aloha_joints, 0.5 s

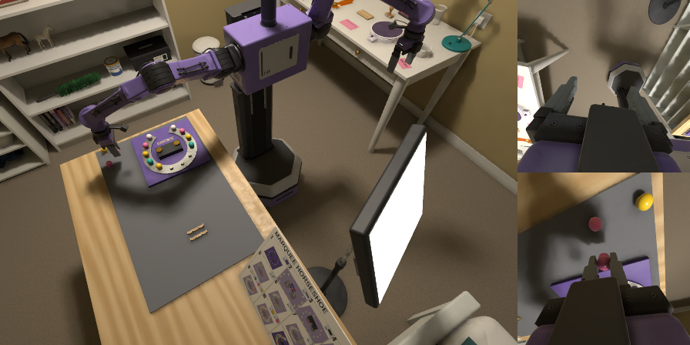R joints 139 58 -91 77 71 -69 -3, 9 -766 83, 0 -1 -100, -98 22 0, 24. L joints 160 -16 -37 105 49 -82 -19, 438 390 307, 0 0 -100, 0 -100 0, 94. Torso joints 736. Base. Camera 1023 -631 1060, -49 28 -83, 53 85 -3
[2.789, -0.274, -0.639, 1.834, 0.863, -1.428, -0.323, 1.00, 2.421, 1.005, -1.589, 1.348, 1.235, -1.200, -0.044, 0.26, 0.736, 0.000, 0.000, 0.000]

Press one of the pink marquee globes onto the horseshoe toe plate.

[2.790, -0.274, -0.639, 1.834, 0.863, -1.429, -0.323, 1.00, 2.363, 0.616, -1.458, 1.786, 1.251, -1.090, -0.067, 0.01, 0.736, 0.000, 0.000, 0.000]
